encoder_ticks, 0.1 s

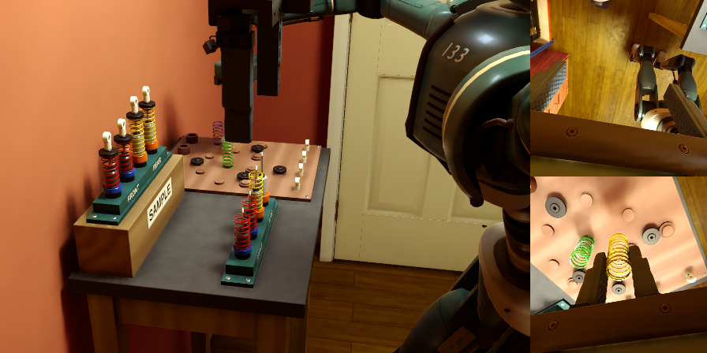R joints 104 57 -112 82 -81 81 -139, 512 -384 110, 0 -1 -100, -31 -95 1, 25. L joints 1 121 31 104 130 -108 29, 316 365 388, 0 0 -100, 0 -100 0, 110. Torso joints 405. Base. Camera 218 835 547, 17 -89 -43, -98 -19 1
3234,2695,772,2978,1125,2975,465,25,2061,3423,2397,3235,3526,816,2383,110,405,0,0,2048

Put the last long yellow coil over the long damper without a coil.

3298,2693,760,3079,1145,3005,561,21,2061,3423,2397,3234,3526,816,2383,110,405,0,0,2048
